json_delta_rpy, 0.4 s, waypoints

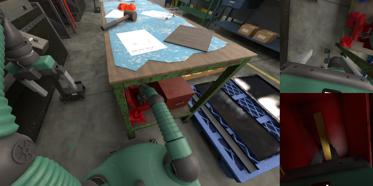R 638 -192 16, 0 0 -100, 0 -100 0, 27. L 445 250 607, 0 0 -100, 0 -100 0, 110. Base. Head -15 52. Camera 105 -19 918, 59 -16 -79, -26 -97 0

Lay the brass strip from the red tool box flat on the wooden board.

{"right": {"position": {"x": 0.0, "y": 0.0, "z": 40.0}, "rotation": {"roll": 0.0, "pitch": 0.0, "yaw": -0.1}, "grip": 0.00}, "left": {"position": {"x": -0.3, "y": 0.5, "z": -0.1}, "rotation": {"roll": 0.0, "pitch": -0.1, "yaw": 0.0}}, "base": {"forward": 0.9, "left": 0.0, "turn_left": 0.0}, "head": {"pan": -0.4, "tilt": 0.0}}
